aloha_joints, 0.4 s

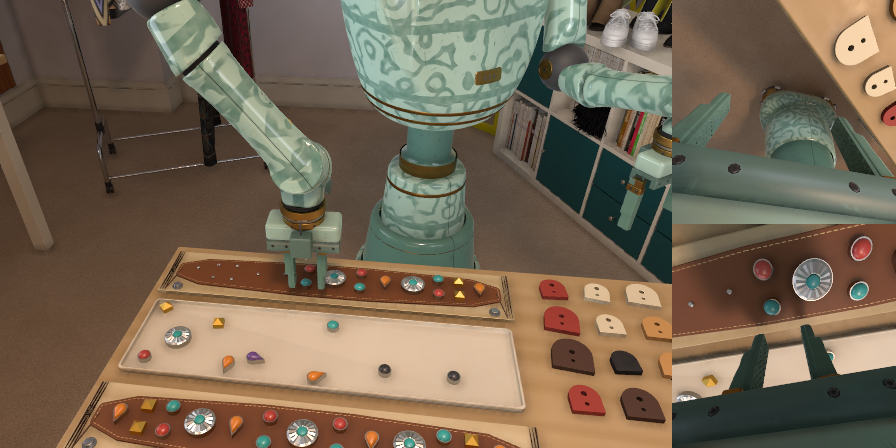R joints 60 74 -121 109 -144 45 -100, 227 -407 52, 0 0 -100, 55 83 0, 37. L joints 14 -4 -9 93 46 -131 57, 407 172 101, 0 0 -100, 0 -100 0, 110. Torso joints 448. Base. Camera 845 -683 628, -73 39 -57, 48 88 -1
[0.239, -0.062, -0.157, 1.619, 0.800, -2.287, 0.990, 1.00, 1.054, 1.298, -2.107, 1.898, -2.516, 0.780, -1.740, 0.33, 0.448, 0.000, 0.000, 0.000]

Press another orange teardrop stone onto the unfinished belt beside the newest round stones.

[0.239, -0.062, -0.157, 1.619, 0.800, -2.287, 0.990, 1.00, 1.174, 1.188, -2.094, 1.637, -2.131, 0.783, -2.208, 0.33, 0.448, 0.000, 0.000, 0.000]
